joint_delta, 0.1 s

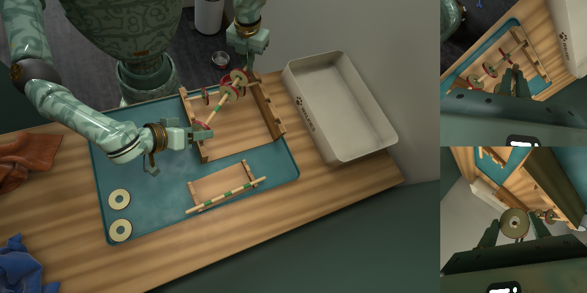R joints 93 6 -63 51 138 -84 -86, 628 86 989, -10 83 -55, -58 -49 -64, 62. L joints 141 62 -114 127 130 -110 47, 451 302 988, 20 17 -97, 74 62 26, 10. Torso joints 222. Base. Camera 843 -2 1527, -28 22 -93, 34 93 12

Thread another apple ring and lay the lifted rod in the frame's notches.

R495502478564473553531499 L499501500500499501499490 B500500500
